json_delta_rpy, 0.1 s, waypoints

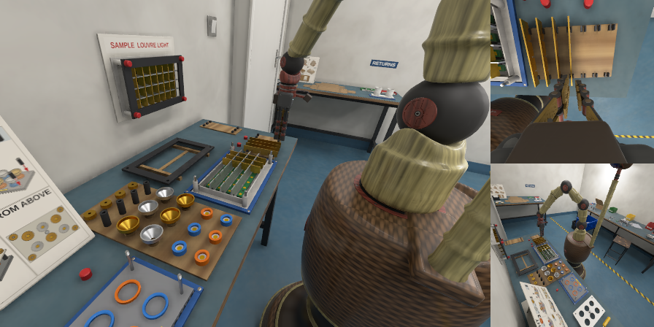R 432 -291 66, 1 1 -100, 23 -97 0, 13. Base. Camera 149 530 412, 41 -76 -50, -86 -50 7

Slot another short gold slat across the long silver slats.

{"arm": {"position": {"x": 0.0, "y": -0.1, "z": -6.1}}, "base": {"forward": 0.7, "left": 0.2, "turn_left": 0.0}}
